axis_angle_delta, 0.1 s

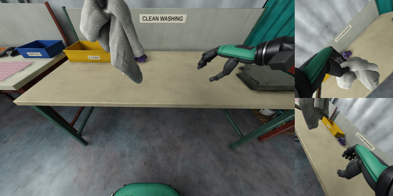R 508 -228 1032, 32 23 -92, 76 52 39, 50, tips 15 15 124, 21 79 126, 4 79 125, -12 80 122, -27 82 109. L 516 106 1233, 29 -9 -95, -91 29 -30, 6, tips 18 -30 125, 24 -52 126, 3 -51 127, -13 -47 122, -28 -88 110. Base. Head 0 34. Camera 172 0 1233, 70 0 -72, 0 -100 0

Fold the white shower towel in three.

right position: 0.1 0.0 -0.1; rotation: 0.01 1.00 0.08 0.1; gripper: 5.0; thumb: 0.0 0.0 0.0; index: 0.0 0.0 0.0; middle: 0.0 0.0 0.0; ring: 0.0 0.0 0.0
left position: 0.2 0.0 -0.1; rotation: -0.41 0.38 -0.83 0.1; gripper: 0.0; thumb: 0.1 -3.0 -1.2; index: -0.5 1.8 -0.8; middle: 0.1 1.0 -0.6; ring: 0.0 -0.1 0.0; little: 0.0 -0.1 0.0
base: 3.1 0.0 0.0
